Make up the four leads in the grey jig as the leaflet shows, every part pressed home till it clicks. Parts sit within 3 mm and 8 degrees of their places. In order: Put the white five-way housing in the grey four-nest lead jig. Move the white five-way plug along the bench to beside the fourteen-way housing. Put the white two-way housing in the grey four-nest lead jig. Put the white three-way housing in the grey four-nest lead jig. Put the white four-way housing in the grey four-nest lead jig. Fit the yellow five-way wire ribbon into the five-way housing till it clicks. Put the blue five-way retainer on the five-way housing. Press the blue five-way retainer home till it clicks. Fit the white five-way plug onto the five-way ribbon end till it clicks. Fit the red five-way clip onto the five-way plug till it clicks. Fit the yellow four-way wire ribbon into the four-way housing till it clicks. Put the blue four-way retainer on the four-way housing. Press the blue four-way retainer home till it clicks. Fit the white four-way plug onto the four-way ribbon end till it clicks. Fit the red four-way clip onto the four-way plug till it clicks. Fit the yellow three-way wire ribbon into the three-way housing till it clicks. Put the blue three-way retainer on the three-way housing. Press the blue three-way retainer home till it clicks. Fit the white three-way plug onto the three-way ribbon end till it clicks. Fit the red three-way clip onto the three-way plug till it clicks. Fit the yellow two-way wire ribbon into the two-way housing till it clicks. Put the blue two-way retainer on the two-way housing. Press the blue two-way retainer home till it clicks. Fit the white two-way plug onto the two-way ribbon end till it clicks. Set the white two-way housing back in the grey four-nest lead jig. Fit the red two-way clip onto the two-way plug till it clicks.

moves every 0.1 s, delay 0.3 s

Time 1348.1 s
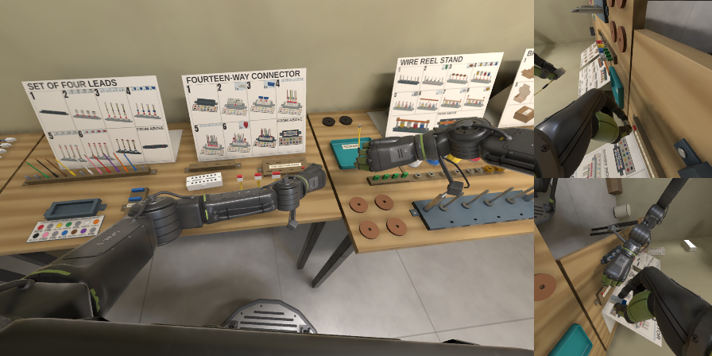C553 R564611349477575561406500465001t516535624i516557626m506545563r490543556l478542551e626543267 L532643364490558581401499489001t515465625i516443626m507455564r490458558l478459552e442601300 E503553

hold
hold
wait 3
L497498500
hold
hold
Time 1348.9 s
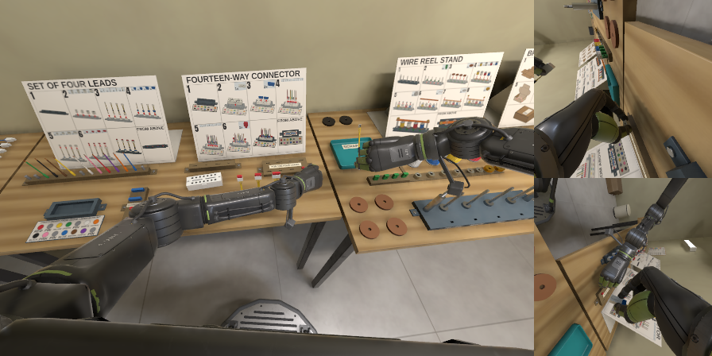C553 R564611349477575561406500465001t516535624i516557626m506545563r490543556l478542551e626543267 L531646366490558581401499489001t515465625i516443626m507455564r490458558l478459552e442602299 E503553

hold
L503502503
L507505506501499499500
L508505508
L506505506
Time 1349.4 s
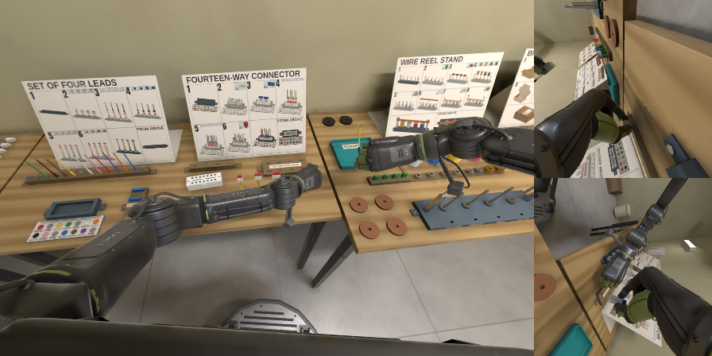C553 R564611349477575562406500465001t516535624i516557626m506545563r490543556l478542551e626543267 L531646367490558581401499489001t515465625i516443626m507455564r490458558l478459552e443602299 E503553

L503504505t502491497
L500504503
L499502502
hold
hold
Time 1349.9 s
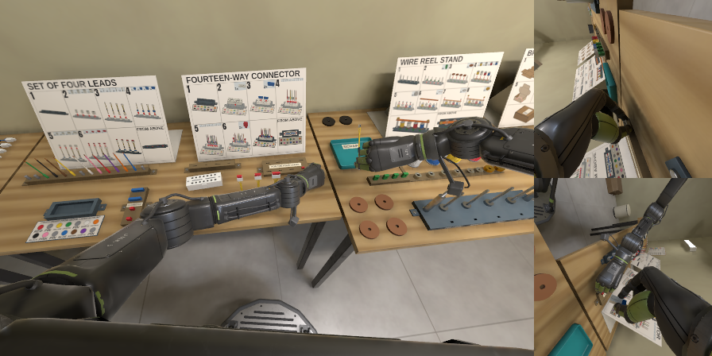C553 R564611349477575561406500465001t516535624i516557626m506545563r490543556l478542551e626543267 L534650370490557582401500488001t516465625i516443626m507455564r490458558l478459552e448602299 E503553

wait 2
L499499498t501492498i501507498m500500501
L499500498t501493498i501506498r500500501l500500501
Lt501494498m500501502r500500502l500501501
Li501505498m500501503l501501502
Lt500495499m500501503r500501502l501501502
Li501505499m500500503r500501502
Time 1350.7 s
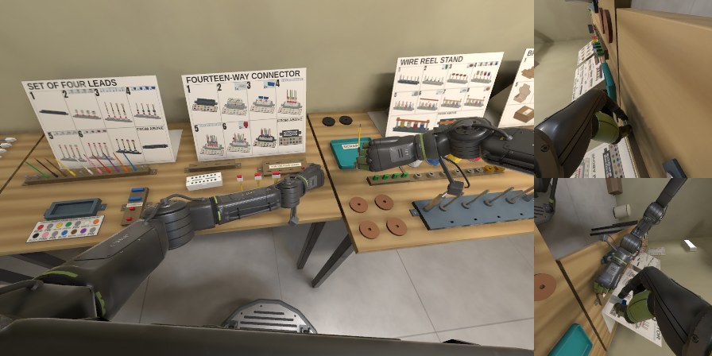C553 R564611349477575561406500465001t516535624i516557626m506545563r490543556l478542551e626543267 L534650370490557582401500488001t516465625i516443626m507455565r490458558l478459553e448603298 E503553

Ll500500502
Lt500495499r500500502
Lt500496499m500500501
hold
Lt500497499i500504499
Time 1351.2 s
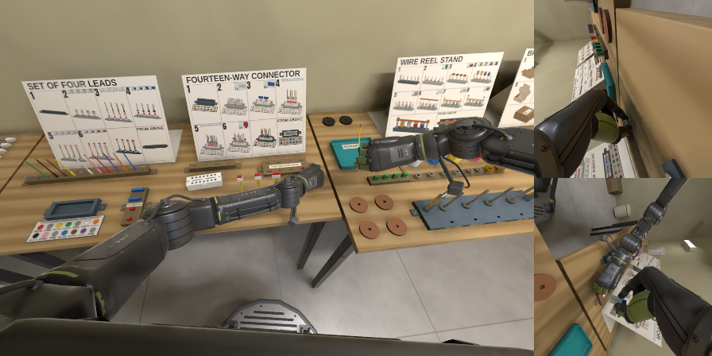C553 R564611349477575561406500465001t516535624i516557626m506545563r490543556l478542551e626543267 L534651370490557582401500488001t516465625i516442626m507456569r490459561l479460555e448603298 E503553

Lt500499500i500501500
Lt500501500i500499500m500500499
Lt500503500i500497500
Lt500505500i499495500
Lt500506499i499493499m500500502r500500501l500500501
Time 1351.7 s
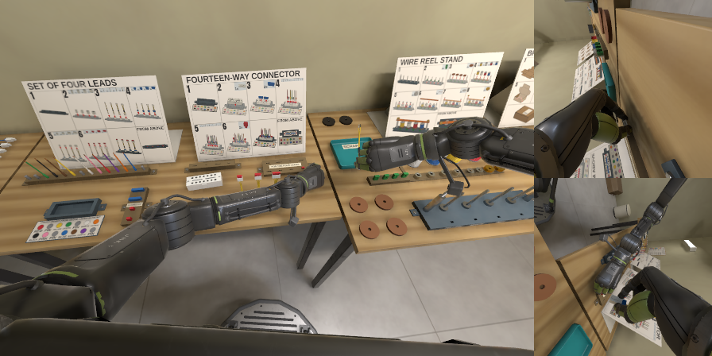C553 R564611349477575561406500465001t516535624i516557626m506545563r490543556l478542551e626543267 L534651370490557582401500488002t515466625i516442627m507456570r490459562l478460556e448603298 E503553

Lt500503499i499495499m500501503r500500502l500500502
Lt500500499i500498499m500501503
Lt500499500m500500502r500500502
Lm500500502
Ll501501501
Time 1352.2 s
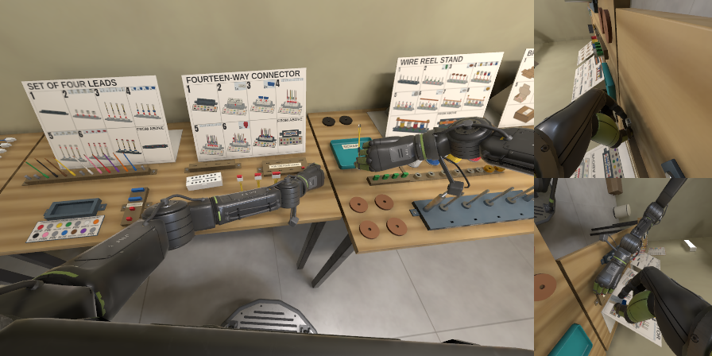C553 R564611349477575561406500465001t516535624i516557626m506545563r490543556l478542551e626543267 L534651370490557582401500488010t515471624i515436626m507456571r490459563l478460557e448603298 E503553

Lr500501501
Li500501500
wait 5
L499498496
L500498492
L500498490
L500498489
L500497487
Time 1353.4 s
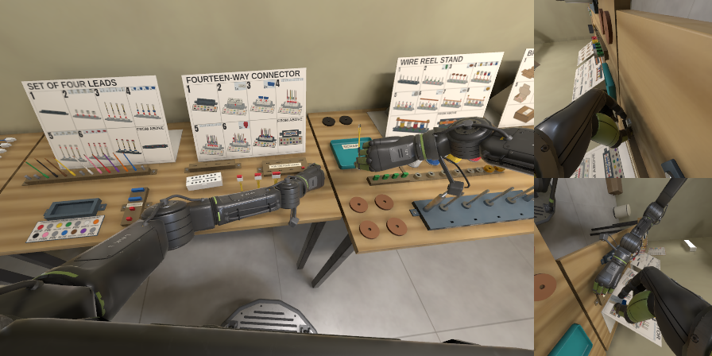C553 R564611349477575561406500465001t516535624i516557626m506545563r490543556l478542551e626543267 L534650369490557582401500488009t515471624i515436625m507457574r490460566l479461559e448603298 E503553

L501496485
L501495486
L500495487
hold
L499498497
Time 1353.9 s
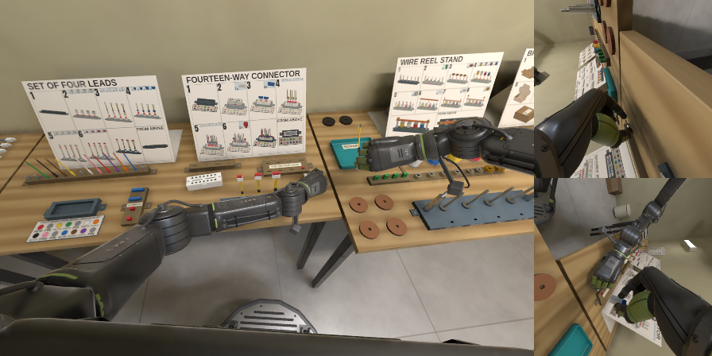C553 R564611349477575562406500465001t516535624i516557626m506545563r490543556l478542551e626543267 L535649362490557582401500488009t515470624i515436625m507457574r490460566l479461559e446605296 E503553

hold
hold
L500499486501501500500t500495500i500505500
R498499498499500499500 L500498473e494507493
R494503497494501499500 L499498466502501500500t500495500i501505500e492509491
R489507497489503498500e493500514 L499498466502502500500t500496500i501505500e493510489
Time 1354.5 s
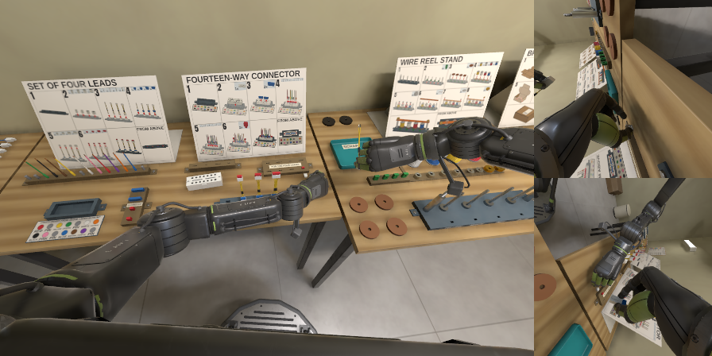C553 R564611349477575561406500465001t516535624i516557626m506545563r490543556l478542551e626543267 L535648360490557582401500488009t515470624i515437625m507457574r490460566l479461559e445606296 E503553

R486510497485504497500 L499499466502502500500t500496500i501505500e494510487
R484512497483504496500e486497523 L499499466502502500500t499496500i500505500e495509487
R483513497482504496500e484500525 L499499465t499495500i500505500e496510487
R483514496482504497500 L500498466501501500500t500495500e497510488
R483513495482504497500 L500498469502502500500t500498499
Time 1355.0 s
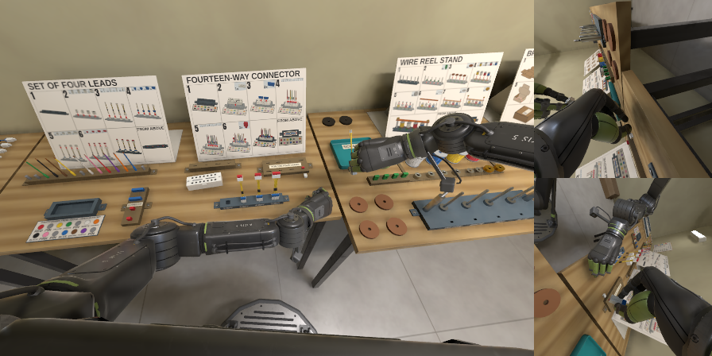C553 R559616347483588545405497470001t516535624i516557626m506545563r490543556l478542551e621542276 L536648341493554584400500492000t515462624i516446626m507457574r490460566l479461559e440612289 E503553

R484513496482505496500e480505525 L500498474t501493498i501508498m500500499r500500499l500500499
R484513497482505496500e480508523 L499499485t501494498m500500497r500500497l500500497
R483514496482504496500 Lt501495499i501506498
R483515497482504497500 L499499499m500500497r500500497l500500498
R483516497483504497500 Lm500500497r500499498l500499498
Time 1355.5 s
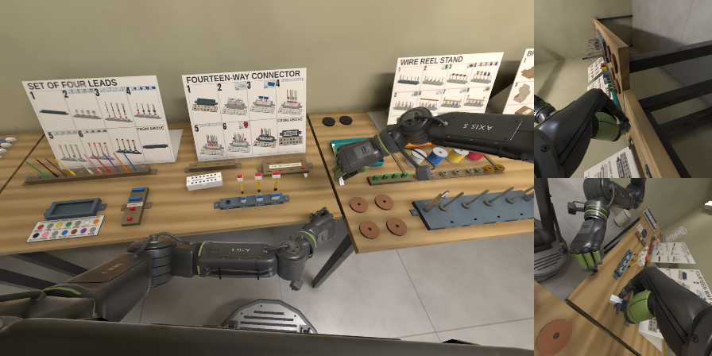C553 R553626343492598516402495480001t516535624i516557626m506545563r490543556l478542551e614545285 L537650326496552585400501495000t515460624i517449626m507457573r490460565l479461559e439618283 E503553

R484518496483503497500 Lr500499498
R486518497485503497500 Li501505498m500499498
R487518498488502497500
R489516498490501498500e480523511 Lt500496498i501504499
R490516498492500499500e483524507
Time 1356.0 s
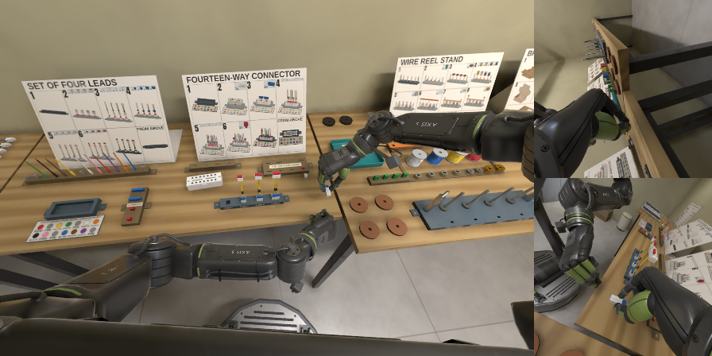C553 R545636341498598483401496488001t516535624i516557626m506545563r490543556l478542551e600550297 L537650325496552585400500495000t515460625i517449626m507457569r490459561l478460555e440618282 E503553

R492516498493500499500
R492514498493500499500i501490496
R492512499494500499500
R495507499497500499500
hold
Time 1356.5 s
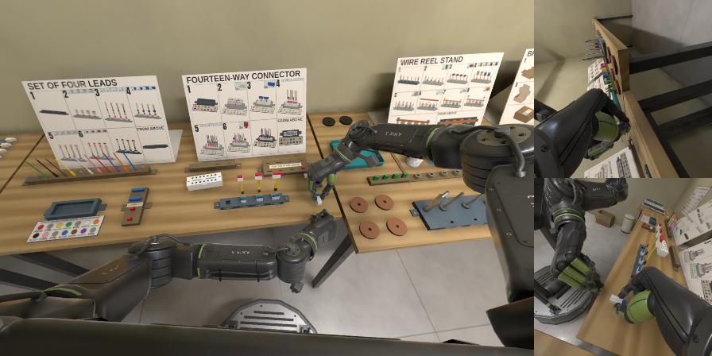C553 R540645339500594466401497490001t516535624i516557626m506545563r490543556l478542551e590562303 L537650325496552585400500495000t515460624i517449626m507456568r490459561l478460555e440618282 E503553

hold
hold
hold
R499499499500500500500 Lt501496499
Li501503499
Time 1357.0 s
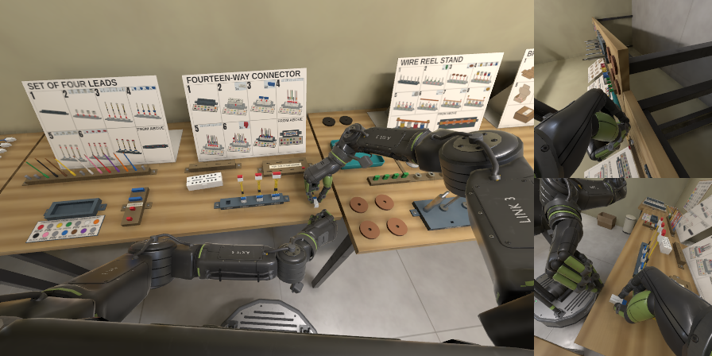C553 R538648339501592461401497490001t516535624i516557625m506545563r490543556l478542551e585566304 L537650325496552585400500495000t515460624i517449626m507456568r490459561l478460555e440618282 E503553

hold
Lt500496498
Lt500497498i500501499m500500501
R498498499 Lm500500502r500500501l501500501
Lt500495499
Lm499500500r500499500
Lm500500499
Lt500496498i500499500r500500499
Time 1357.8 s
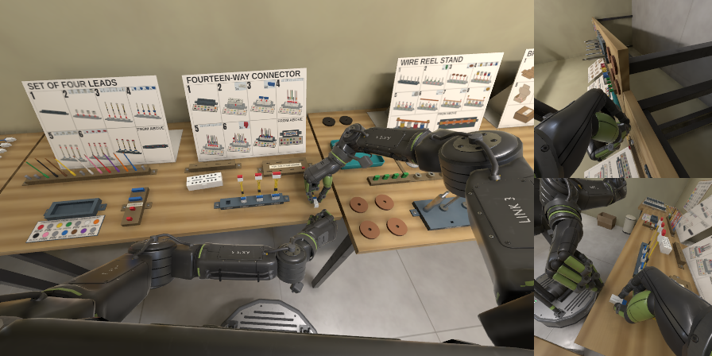C553 R538648339501592461401497490001t516535624i516557625m506545563r490543556l478542551e585566305 L537650325496552585400500495000t515462624i518451625m507456569r490459561l479460555e440618282 E503553

Li500498500m500500501r500500501
Lr500501501l500501501
Lt500495499i500500499
R500500499 Lt500495499m500500499r500500499l500500499
R500503499501499500500t501511496
R499505499502498500500 Li500499500
R499505500502498500500 Lt500496498
R500505500502498500500
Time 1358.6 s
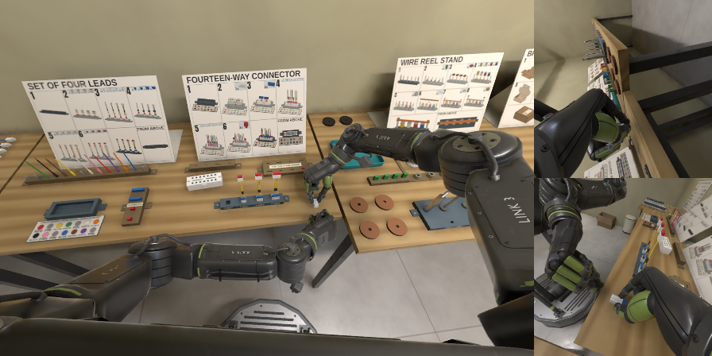C553 R538649339501592462401497490001t516535624i516557625m506545563r490543556l478542551e584566305 L537650325496552585400500495000t514462624i518451625m506456569r490459562l479460556e440618282 E503553

R500506499502498500500
R500504499502498500500
hold
Lr500500499
hold
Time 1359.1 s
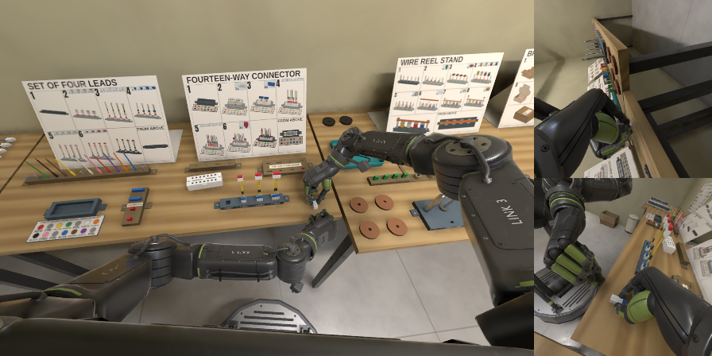C553 R538652340502594465401497486001t516535624i516558625m506545563r490543556l478542551e583568305 L537650325496552585400500495000t514462624i518451625m506456569r490459561l479460555e440618282 E503553

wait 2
R499500499
R499501499500501500500
R499500500
R499499501t500511497i502489497 Li500498500
R498499501
R499499501
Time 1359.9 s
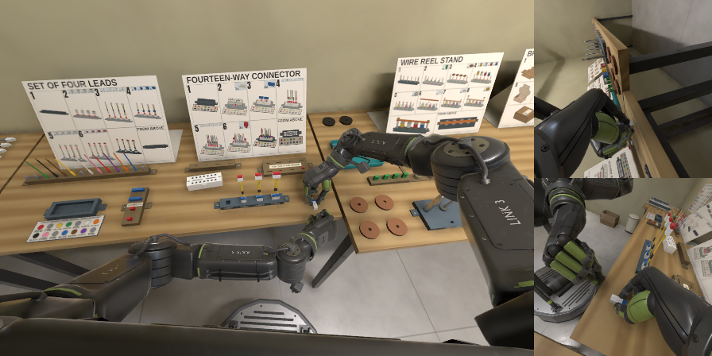C553 R539653340502594465401497486001t516535624i516558625m506545563r490543556l478542551e583569305 L537650325496552585400500495000t514462624i518451625m506456569r490459561l479460555e440618282 E503553

R499499501
hold
hold
hold
hold
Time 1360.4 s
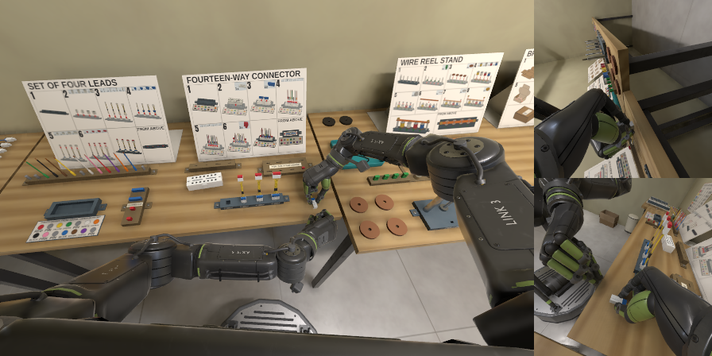C553 R538653341502594465401497486001t515536624i516558626m506545563r490543556l478542551e582570305 L537650325496552585400500495000t514462623i518451625m506456569r490459561l479460555e440618282 E503553

R499499498
R499498497
R500498498499503500500
R500499499498505500500 Lt500497499
R500499499498504500500
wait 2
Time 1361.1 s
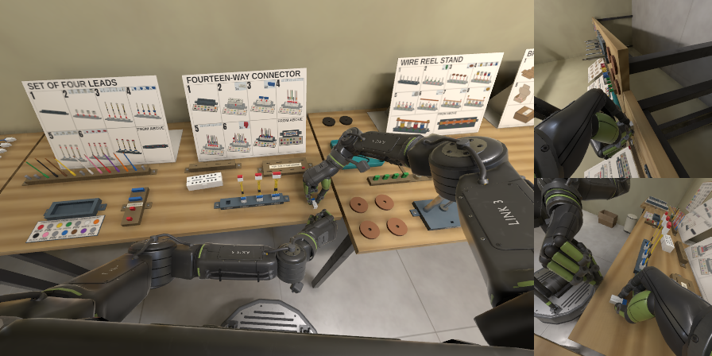C553 R538652340501593464401497489001t514536624i516558626m506545563r490543556l478542551e583569305 L537650325496552585400500495000t514462623i518451625m506456569r490459561l479460555e440618282 E503553

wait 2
R499497499501500500500t502513495i502485494
R499496498t502514495i502484494
R499497498501500500500t503515495i503483494
Ri503484494
hold
